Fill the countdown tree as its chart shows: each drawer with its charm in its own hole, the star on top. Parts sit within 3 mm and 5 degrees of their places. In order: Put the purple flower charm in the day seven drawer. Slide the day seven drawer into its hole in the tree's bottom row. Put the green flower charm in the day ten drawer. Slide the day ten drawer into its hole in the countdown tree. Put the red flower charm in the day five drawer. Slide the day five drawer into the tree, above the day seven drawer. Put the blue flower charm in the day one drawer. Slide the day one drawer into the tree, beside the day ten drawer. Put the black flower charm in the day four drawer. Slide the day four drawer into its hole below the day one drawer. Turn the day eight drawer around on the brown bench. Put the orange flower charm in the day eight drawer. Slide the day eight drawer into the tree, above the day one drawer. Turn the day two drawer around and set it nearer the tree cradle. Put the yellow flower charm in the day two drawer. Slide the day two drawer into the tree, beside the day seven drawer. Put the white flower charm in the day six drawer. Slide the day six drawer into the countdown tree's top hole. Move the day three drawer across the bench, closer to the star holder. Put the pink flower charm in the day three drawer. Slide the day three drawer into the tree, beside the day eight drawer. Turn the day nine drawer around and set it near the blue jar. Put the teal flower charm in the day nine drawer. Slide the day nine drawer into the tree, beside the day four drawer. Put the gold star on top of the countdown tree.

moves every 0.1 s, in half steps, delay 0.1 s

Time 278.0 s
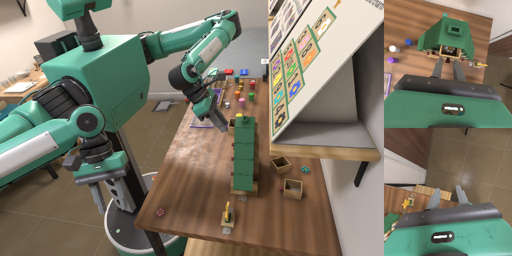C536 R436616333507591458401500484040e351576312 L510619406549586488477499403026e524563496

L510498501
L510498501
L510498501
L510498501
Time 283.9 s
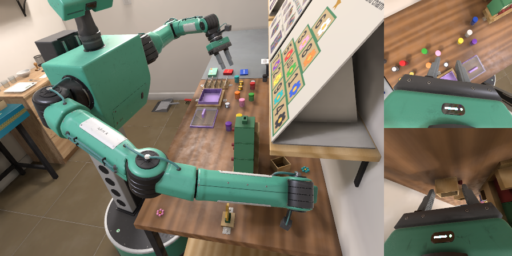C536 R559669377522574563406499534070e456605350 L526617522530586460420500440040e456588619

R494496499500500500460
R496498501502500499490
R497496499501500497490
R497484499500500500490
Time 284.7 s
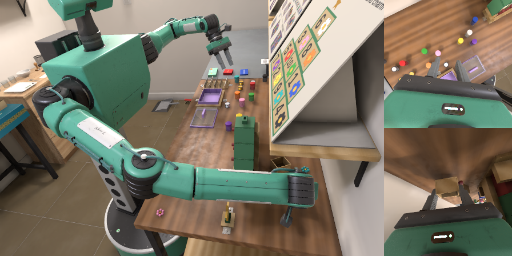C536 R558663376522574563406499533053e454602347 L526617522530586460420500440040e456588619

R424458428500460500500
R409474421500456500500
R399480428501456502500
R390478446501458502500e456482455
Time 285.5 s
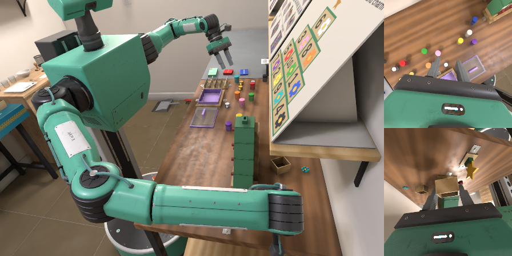C536 R520647354487575565402500481053e434592327 L525617522530586460420500440040e456588619

R410476567501484502500e439488466
R417484581501484502500e453492476
R424496591501482502500e466496484
R429518595501482502500e484510494
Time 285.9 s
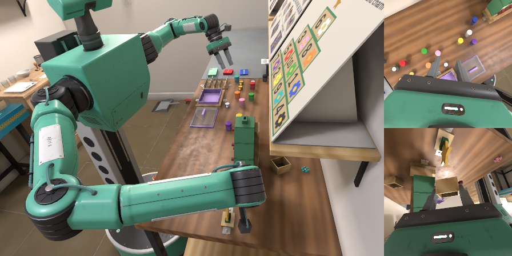C536 R500642367479575563405500468053e420590318 L525617522530586460420500440040e456588619

R438538591503484501500e492518498
R455566570502488499500
R472592548500492500500
R485592524
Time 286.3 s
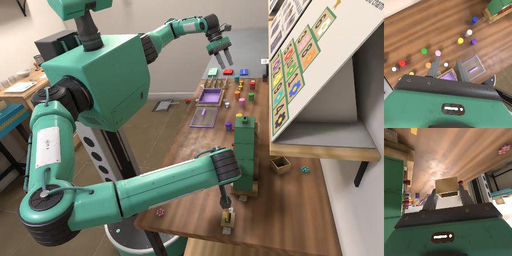C536 R488648384472574561409500458053e418593317 L526617522530586460420500440040e456588619

R494574509
R497550502
R497530499
R497512499
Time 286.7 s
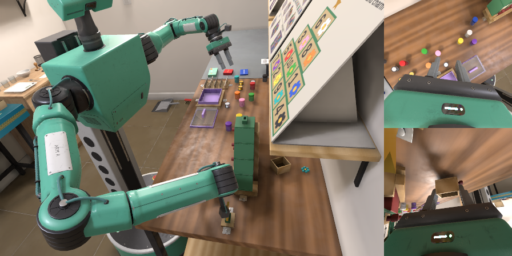C536 R485667389470574560410500456053e419601319 L526617522530586460420500440040e456588619

R497504499500500500513
hold
hold
hold
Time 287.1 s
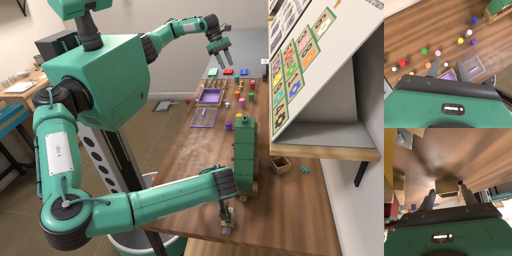C536 R485669389470574560410499456066e419602320 L526617522530586460420500440040e456588619

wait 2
R497482499
R497466499e499478496
R491462497498502497500
R479466490492504496473
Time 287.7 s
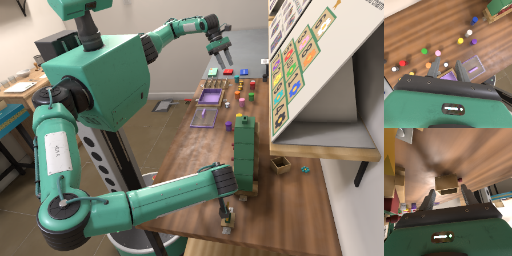C536 R485666389470574560410500456066e419600319 L526617522530586460420500440040e456588619

R451478477486510493500
R425488463479516490500
R410496454468524488500
R409500453458530487500
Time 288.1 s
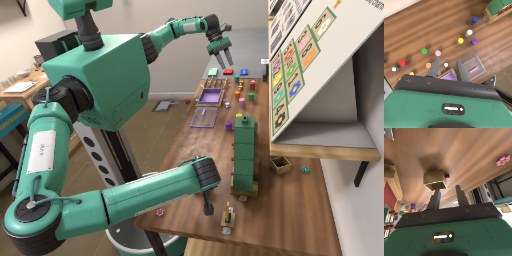C536 R476661384479582554407500463039e406594313 L526617522530586460420500440040e456588619

R415504455452532489500
R424508457448534491500
R429508458451532494500
R436508461457528497500
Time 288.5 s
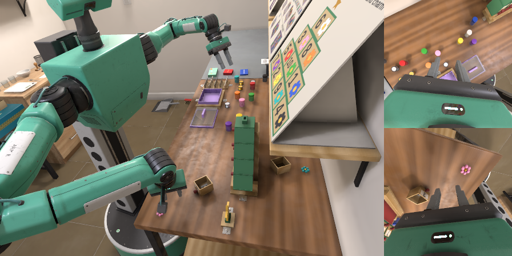C536 R457662374497597524401500486039e384587309 L525617522530586460420500440040e456588619

R452506472471520500500e478492500
R472504483481512501500
R487502492
R494500499
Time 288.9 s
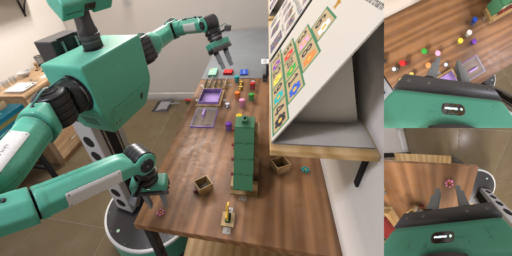C536 R447663368501600501400500502039e378586308 L525617522530586460420500440040e456588619

hold
hold
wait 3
R500500500
hold
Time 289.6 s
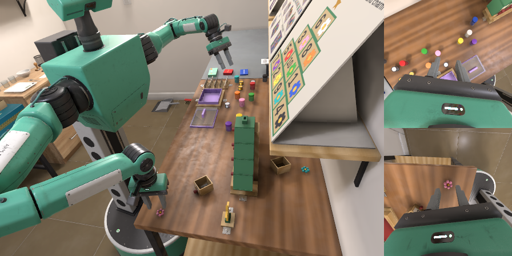C536 R446664367500600500400500502039e378586308 L526617522530586460420500440040e456588619

hold
R498500501
hold
R498500501
R498508501
R497520502
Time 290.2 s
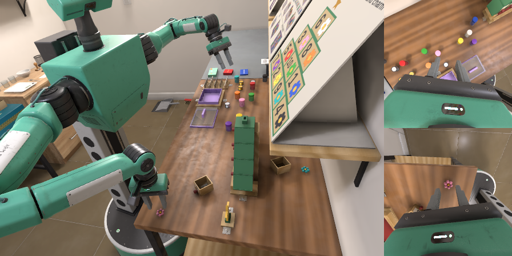C536 R447664368500600500400500502039e378586308 L525617522530586460420500440040e456588619

R498534504500502500500
R498542504
R497536502
R498522501
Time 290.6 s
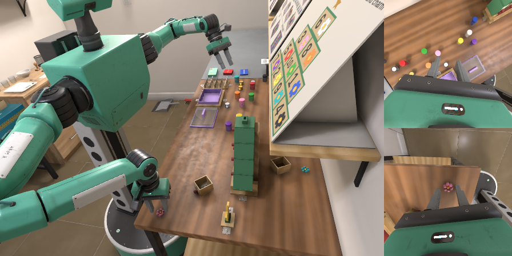C536 R447670368500600500400500503039e380589309 L525617522530586460420500440040e456588619

R498508501
R498502501500500500461
hold
hold
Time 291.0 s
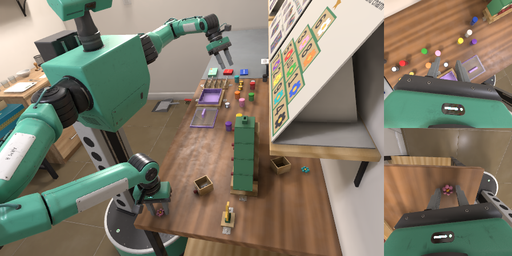C536 R447674368500600500400500503029e381590309 L525617522530586460420500440040e456588619

hold
R497496499
R497484499
R503470501500498500500
R522468512500488500500
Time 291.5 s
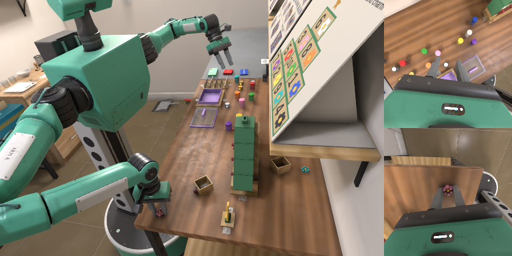C536 R447673368500600500400500503027e380590309 L526617522530586460420500440040e456588619

R546470522500478500500e563486504
R574470532500470500500e591482507
R593470542500466500500
R598474553500466500500
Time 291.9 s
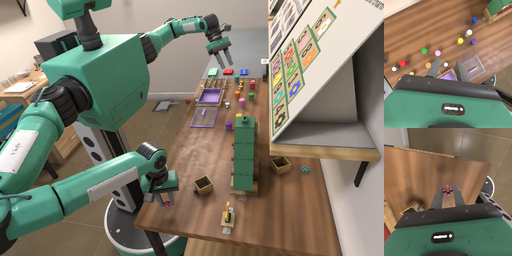C536 R454667371500600500400500491027e392587310 L525617522530586460420500440040e456588619

R595476557499468498500
R586482558501472497500
R575490556502476499500
R551502541502482499500
